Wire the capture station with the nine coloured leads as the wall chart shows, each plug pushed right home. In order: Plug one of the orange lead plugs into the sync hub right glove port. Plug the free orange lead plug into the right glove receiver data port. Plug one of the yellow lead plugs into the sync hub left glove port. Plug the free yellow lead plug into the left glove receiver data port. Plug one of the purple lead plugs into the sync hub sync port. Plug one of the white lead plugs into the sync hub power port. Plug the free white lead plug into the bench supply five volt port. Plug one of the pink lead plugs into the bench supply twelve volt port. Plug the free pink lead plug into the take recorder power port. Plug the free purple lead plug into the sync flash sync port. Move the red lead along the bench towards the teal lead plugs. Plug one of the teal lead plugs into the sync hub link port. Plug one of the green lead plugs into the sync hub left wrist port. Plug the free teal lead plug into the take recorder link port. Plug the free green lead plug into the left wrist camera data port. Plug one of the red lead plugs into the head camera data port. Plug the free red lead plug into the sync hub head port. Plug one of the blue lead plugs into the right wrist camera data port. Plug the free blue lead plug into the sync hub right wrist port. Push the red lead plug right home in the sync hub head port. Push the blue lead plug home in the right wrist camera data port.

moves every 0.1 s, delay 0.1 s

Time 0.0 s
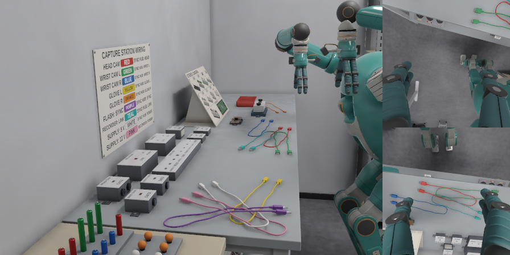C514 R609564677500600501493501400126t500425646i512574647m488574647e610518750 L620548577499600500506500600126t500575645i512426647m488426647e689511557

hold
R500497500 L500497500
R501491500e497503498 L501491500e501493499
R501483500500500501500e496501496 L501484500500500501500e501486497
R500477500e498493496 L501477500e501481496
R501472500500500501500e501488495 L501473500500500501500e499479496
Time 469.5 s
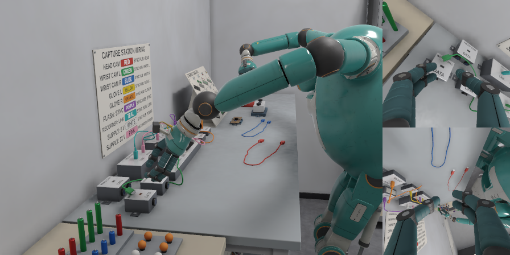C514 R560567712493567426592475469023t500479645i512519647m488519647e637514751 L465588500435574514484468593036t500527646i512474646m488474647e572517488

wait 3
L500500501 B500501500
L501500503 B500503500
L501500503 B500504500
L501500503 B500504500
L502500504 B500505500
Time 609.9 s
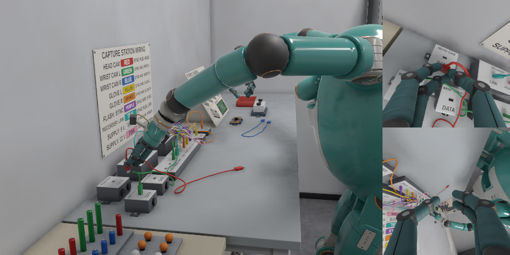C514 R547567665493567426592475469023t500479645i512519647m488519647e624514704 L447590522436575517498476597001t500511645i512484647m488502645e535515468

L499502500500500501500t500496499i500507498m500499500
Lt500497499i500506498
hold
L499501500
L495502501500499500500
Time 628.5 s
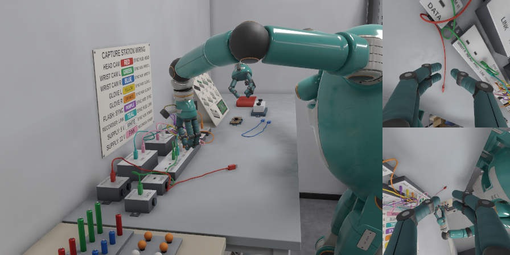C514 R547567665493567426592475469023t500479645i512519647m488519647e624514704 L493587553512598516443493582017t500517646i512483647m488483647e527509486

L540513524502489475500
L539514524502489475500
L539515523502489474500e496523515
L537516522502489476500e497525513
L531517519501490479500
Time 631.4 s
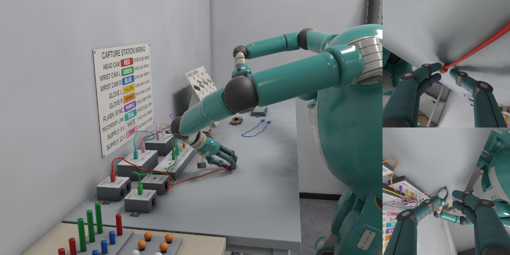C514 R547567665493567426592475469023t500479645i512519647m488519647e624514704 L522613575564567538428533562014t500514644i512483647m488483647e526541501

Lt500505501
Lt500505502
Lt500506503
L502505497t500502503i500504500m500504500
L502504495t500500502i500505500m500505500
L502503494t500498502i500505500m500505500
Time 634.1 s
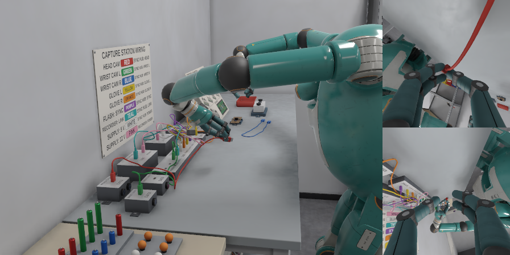C514 R547567665493567426592475469023t500479645i512519647m488519647e624514704 L518587578569569522445531577000t500508644i512489647m488494644e523526511

L485467507509514514500
L483462508509516516500
L482460508510517516500
L482459508510517516500i500514494
L482461509510517517500
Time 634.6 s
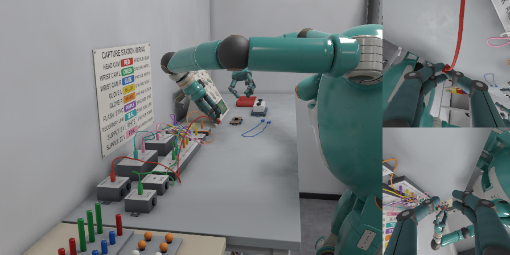C514 R547567665493567426592475469023t500479645i512519647m488519647e624514704 L507565582551585517468501595000t500508644i512489647m488494645e524511515

L482463508510518517500
L481469507510518517500
L479477506510517517500
L476484506509517517500
L474492504508517517500
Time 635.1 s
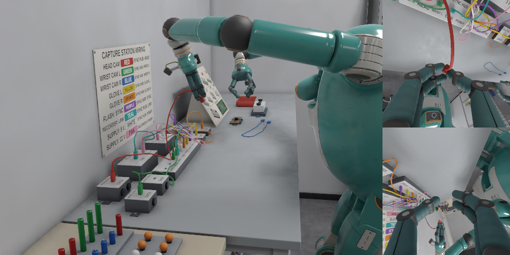C514 R547567665493567426592475469023t500479645i512519647m488519647e624514704 L497551585528594519501480598000t500508644i512489647m488494645e526501516

L474496504508518518500
L474497504509518518500
L475497503509517517500
L477498502507515515500
L482498502506512512500
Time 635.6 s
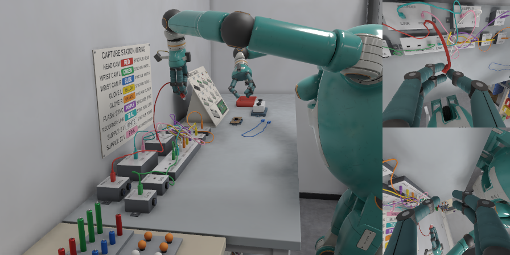C514 R547567665493567426592475469023t500479645i512519647m488519647e624514704 L482548587503596527540474588000t500508644i512489647m488494645e526501513

L487498502504508509500i500515493m500502500
L493500501502504505500
L498500501
hold
L500500500500500500500
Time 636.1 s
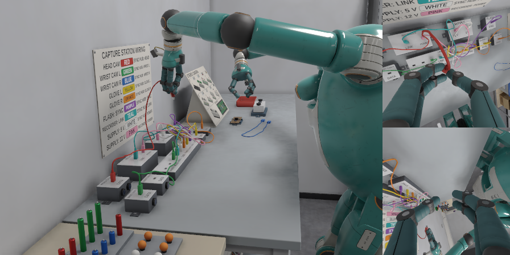C514 R547567665493567426592475469023t500479645i512519647m488519647e624514704 L477548587495595531552476582000t500508644i512489647m488494645e525501512

hold
hold
hold
hold
hold
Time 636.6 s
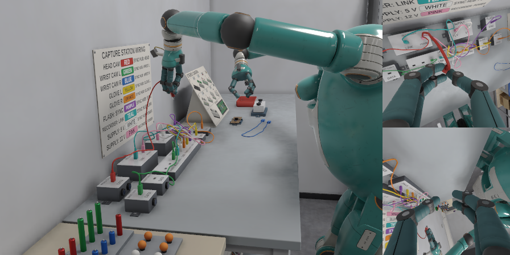C514 R547567665493567426592475469023t500479645i512519647m488519647e624514704 L477548587495595531552476582000t500508644i512489647m488494645e525501512

hold
hold
L497504497501503502500e500499494
L494510493502507504500t500484492i500520490m500506497
L489517488504511507500t500482491i500521489m500507497
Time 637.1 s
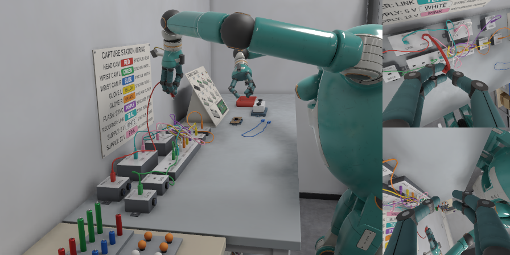C514 R547567665493567426592475469023t500479645i512519647m488519647e624514704 L476549586494594532555476580000t500508644i512489647m488494645e525501509

L485524483506515510500t500482490i500522488m500508496
L482530478507519512500t500485492i500520490m500508496
L482532476507520512500t500491496i500517493m500503499
L486534475506518509500i500517492
L492535475505515506500
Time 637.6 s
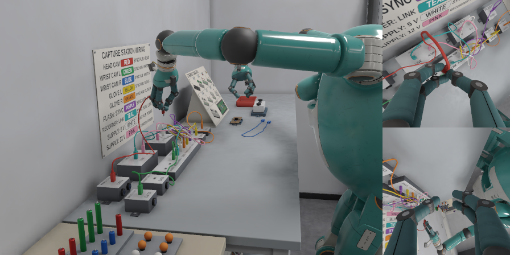C514 R547567665493567426592475469023t500479645i512519647m488519647e624514704 L468564575487589544581484556000t500507644i512489647m488499643e525514493

L497536474504512504500
L500536473503511502500
L502536475502509500500
L504534480502507498500
L505530486501505497500
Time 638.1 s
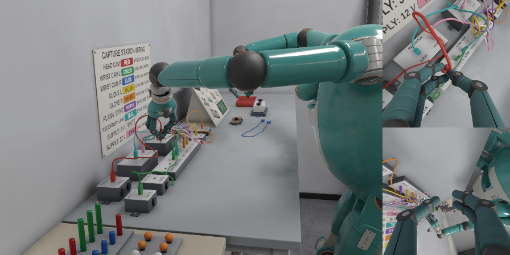C514 R547567665493567426592475469023t500479645i512519647m488519647e624514704 L468586560494585552592484536000t500507645i512489647m488498644e528527483

L506525492500503497500
L505518496499501498500
L503511498499500498500
L502505499
L501502500
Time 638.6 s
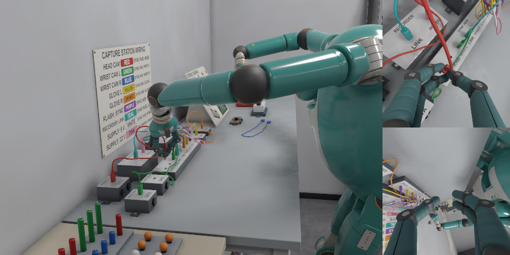C514 R547567665493567426592475469023t500479645i512519647m488519647e624514704 L470595558499586551592481533000t500507645i512489647m488498644e528532483

hold
hold
L501501506
L503503512
L504505517499499500500
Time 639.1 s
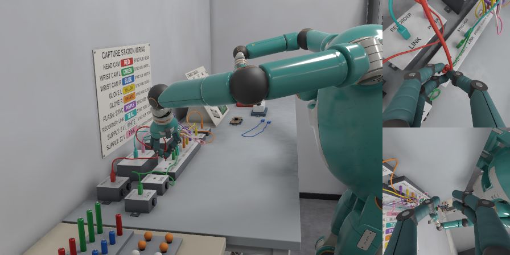C514 R547567665493567426592475469023t500479645i512519647m488519647e624514704 L471595560499586551592481534000t500507645i512489647m488498644e528532484

L505506521498499500500
L505507519e497499515
L504508514
L502506507500499500500
L501506501
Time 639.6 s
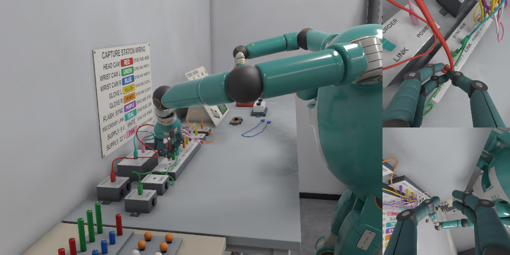C514 R547567665493567426592475469023t500479645i512519647m488519647e624514704 L473600569499587550592481536000t500507645i512489647m488498644e526533490

hold
hold
L500500500
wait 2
L500502500
L500504500500500499500
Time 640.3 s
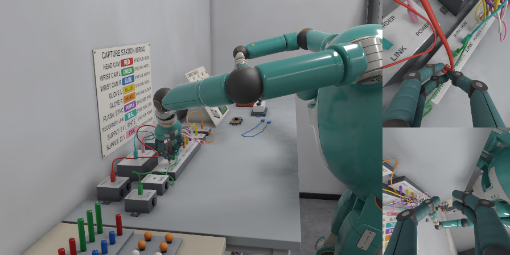C514 R547567665493567426592475469023t500479645i512519647m488519647e624514704 L473600568499587550592481535000t500507645i512489647m488498644e526533490

L500505500
L499504500
L500504500
L500504500t500489495i500518491m500503498
L500504500t500486493i500521490m500506497
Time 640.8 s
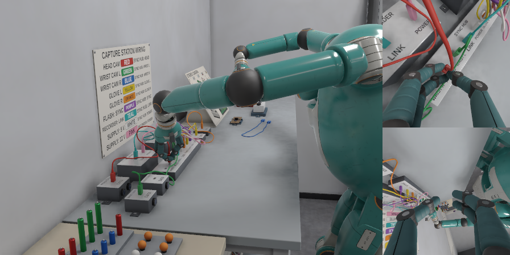C514 R547567665493567426592475469023t500479645i512519647m488519647e624514704 L473602569499587550591480535000t500508645i512490646m488499643e526534491

Lt500483491i500523489m500508496
Lt500480489i500525487m500509495
Lt500478487i500527485m500511494
Lt500473483i500530482m500514491
Lt500472482i500532481m500514491
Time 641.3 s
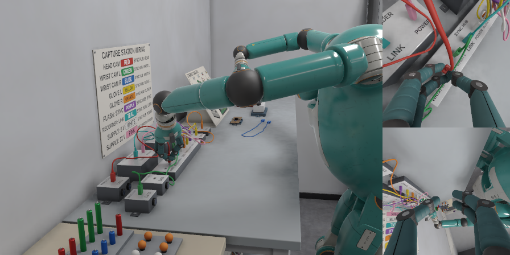C514 R547567665493567426592475469023t500479645i512519647m488519647e624514704 L473602569499587550591480535000t500507644i512490646m488502642e526535491

L500504500m500514491
L500505499t500472482
L500506499
L500507499
L500508499
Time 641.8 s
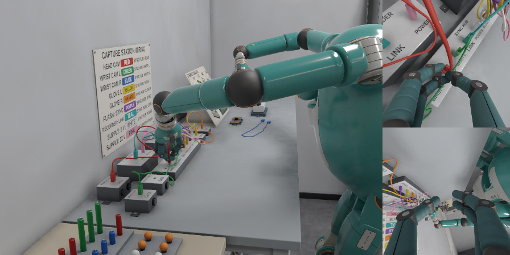C514 R547567665493567426592475469023t500479645i512519647m488519647e624514704 L473602569499586550591480535000t500506644i512490646m488503641e526535491

hold
hold
L501508499i500533480
L501508499
L501510498
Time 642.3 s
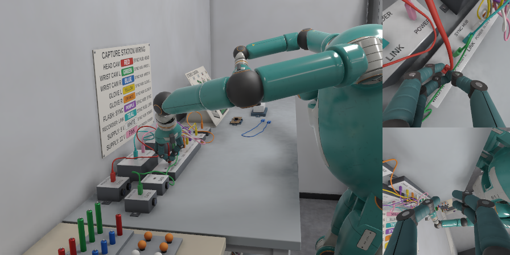C514 R547567665493567426592475469023t500479645i512519647m488519647e624514704 L473602569499586551591480535000t500506644i512490646m488503641e526535491

L501511498
hold
L501510499498501499500
hold
hold
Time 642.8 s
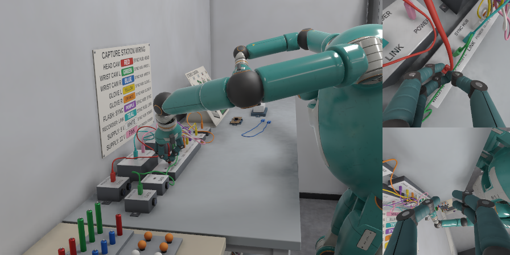C514 R547567665493567426592475469023t500479645i512519647m488519647e624514704 L473603569499586550592480535000t500506644i512490646m488503641e526535491

hold
L501511498
hold
L501513498t500470479i500529485
L501514498
L501515498
L500512498
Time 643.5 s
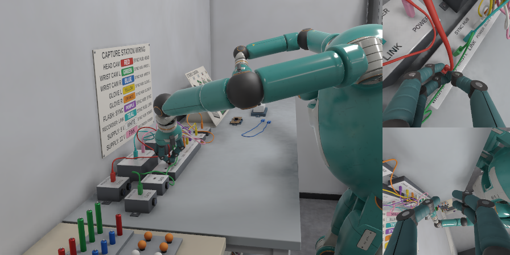C514 R547567665493567426592475469023t500479645i512519647m488519647e624514704 L473604569499586550592481535000t500506643i512489646m488503641e527536491

L500513498
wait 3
L500514498
hold
L501515498
hold
hold
L500507498t500484491i500516494m500507496
L500501499t500500501i500501500m500501500
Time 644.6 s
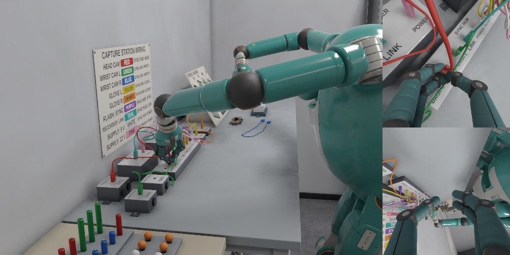C514 R547567665493567426592475469023t500479645i512519647m488519647e624514704 L473604569499586550592481535000t500506643i512489646m488503641e527536491

L499500500t500501500i500499500m500499500
L500500500t500502500i500498500m500497500
Lt500502499i500497500m500496500
L500500500t500508500i500493500m500488502
L500499498t500509501i500492499m500485503
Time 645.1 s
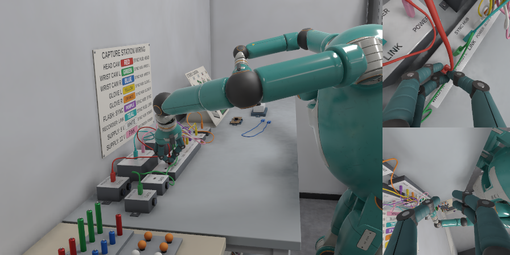C514 R547567665493567426592475469023t500479645i512519647m488519647e625513704 L473603569500587549592480535003t500511644i512485647m488497642e526535492

L500496496t500508501i500495499m500486503
L501491492t500505501i500499500m500491503
L502486489m500494502
L504480486
L506475484500499499500
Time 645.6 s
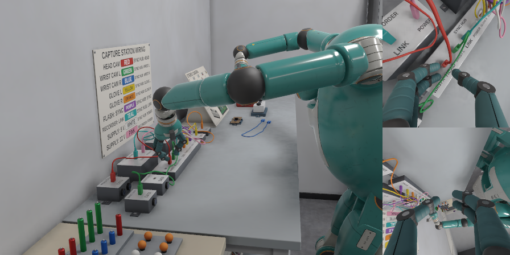C514 R547567665493567426592475469023t500479645i512519647m488519647e625514704 L474596564500587549592481535021t500519645i512481647m488482646e527531486

L509475483499495496500
L513479483498490492500
L515484484497485487500
L516488486496482484500
L518490486495480482500
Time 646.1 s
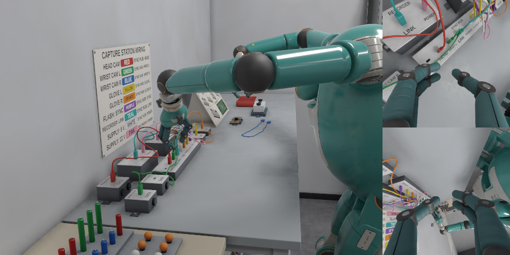C514 R547567665493567426592475469023t500479645i512519647m488519647e624514704 L481585556504588547577467555021t500520645i512481647m488482646e530523476

L518491486495479482500
L518490486496478483500e505486488
L518490486496479483500
L518490486495479482500
L517490486495479482500
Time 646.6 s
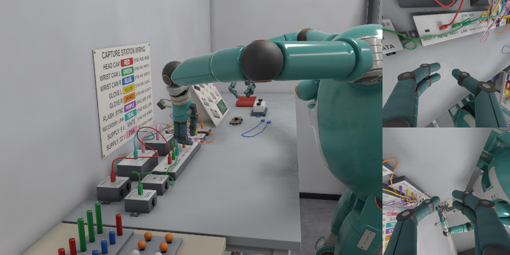C514 R547567665493567426592475469023t500479645i512519647m488519647e624514704 L493578548516588545529452583021t500520645i512481647m488482646e534516469

L517491486496480483500
L516491487496481484500
L512493491497485488500
L508496494498491492500
L504499497499496496500
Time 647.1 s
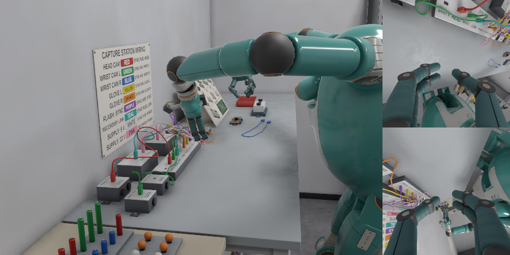C514 R547567665493567426592475469023t500479645i512519647m488519647e624514704 L500574543523585547496452588021t500520645i512481647m488482646e538513464

hold
hold
L505501505499497498500t500502500i500499500m500498500
L511503511499494495500
L520506520498489491500m500499500
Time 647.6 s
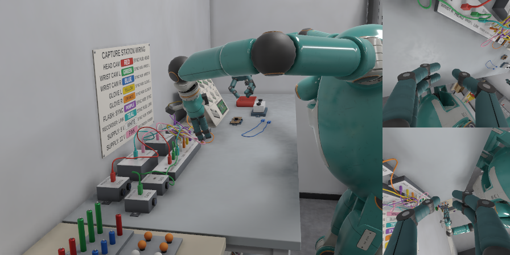C514 R547567665493567426592475469023t500479645i512519647m488519647e624514704 L502575545524584548489454588023t500521645i512480647m488480646e538513464

L528509527497484487500
L534509533496481485500e494499510
L537510535496480484500e493499513
L538511536496479483500
L538510536496479483500
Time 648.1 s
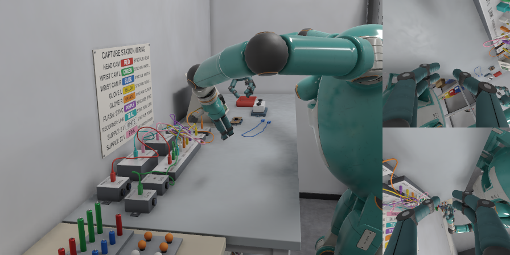C514 R547567665493567426592475469023t500479645i512519647m488519647e624514704 L520580564530579553447468578024t500521645i512480647m488480646e534513469

L538511536496479483500
L538511536496478483500
L538510536495478483500
L538510536495479483500e489494532
L537511535496479483500e490491537
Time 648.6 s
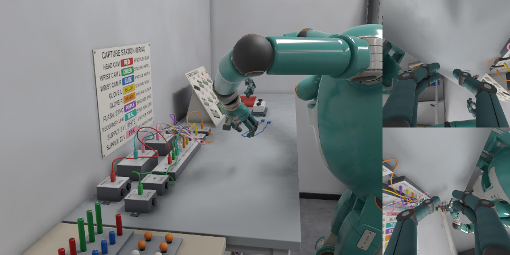C514 R547567665493567426592475469023t500479645i512519647m488519647e624514704 L540586586532573561414495551024t500521645i512480647m488480646e528513483

L535510533496479483500e491486541
L529508527496480484500e495482541
L521507519496482486500
L511502511497487490500
L505502504498492493500
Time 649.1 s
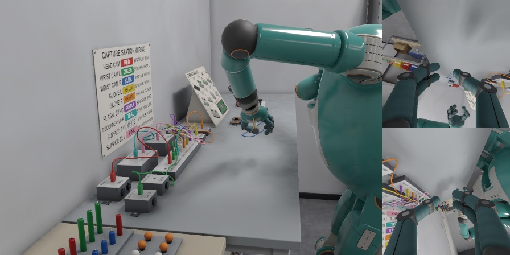C514 R547567665493567426592475469023t500479645i512519647m488519647e624514704 L553589600530568567404522519024t500521645i512480647m488480646e525505503

L501500501500496497500
hold
L500500500
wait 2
B500498500
B500496500
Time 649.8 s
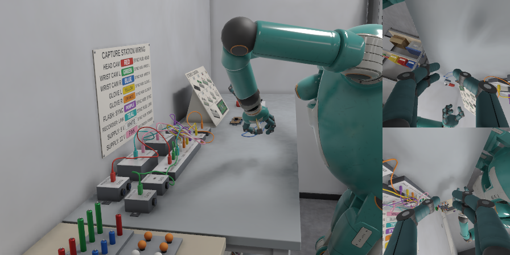C514 R547567665493567426592475469023t500479645i512519647m488519647e624514704 L554589600529567569404525516024t500521645i512480647m488480646e525504504

B500494500
B500492500
B500489500
B500486500
B500484500
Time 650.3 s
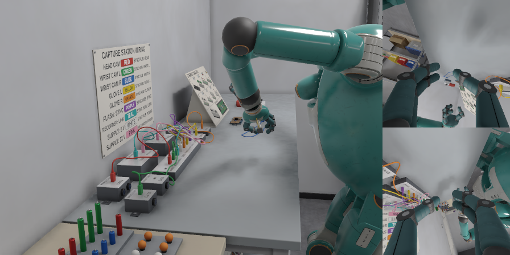C514 R548567669493567426592475469023t500479645i512519647m488519647e626514709 L555589604529567569404525516024t500521645i512480647m488480646e526504509

B501482500
B501480500
B500477500
B500475500
B500474500
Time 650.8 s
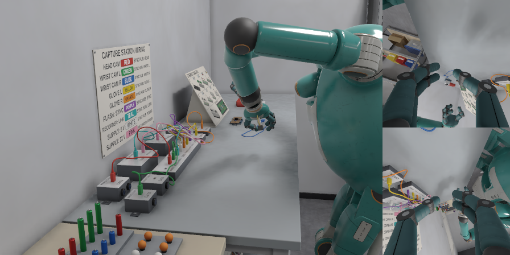C514 R551567682493567426592475469023t500479645i512519647m488519647e628514721 L558589617529567569404525516024t500521645i512480647m488480646e529504520

B500472500
B501470501
B501469501
B500467500
B500465500
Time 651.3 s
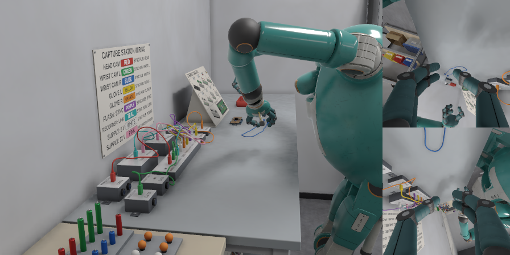C514 R554567696493567426592475469023t500479645i512519647m488519647e632514737 L561589631529567569404525516024t500521645i512480647m488480646e533504536

B501465500
B501464500
B500463500
B500462500
B501461500
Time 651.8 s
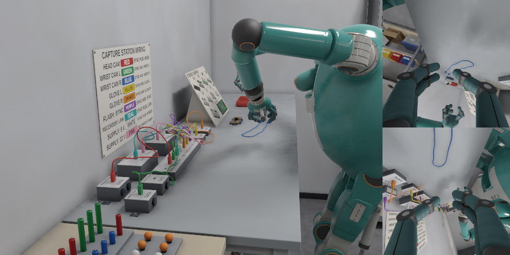C514 R559567716493567426592475469023t500479645i512519647m488519647e637514757 L566589651529567569404525516024t500521645i512480647m488480646e538504556

B501461500
B501461500
B500461500
B500460501
B501461501
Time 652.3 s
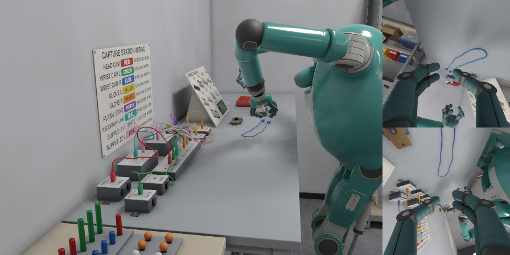C514 R564567737493567426592475469023t500479645i512519647m488519647e642514778 L571589672529567569404525516024t500521645i512480647m488480646e543504577

B501461500
B500462500
B500463500
B501464500
B501465500
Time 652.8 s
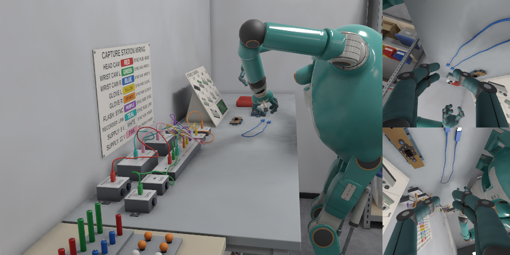C514 R570567759493567426592475469023t500479645i512519647m488519647e647514799 L577589695529567569404525516024t500521645i512480647m488480646e548504598

B500466500
B500467500
B501468500
B501470500
B500472500
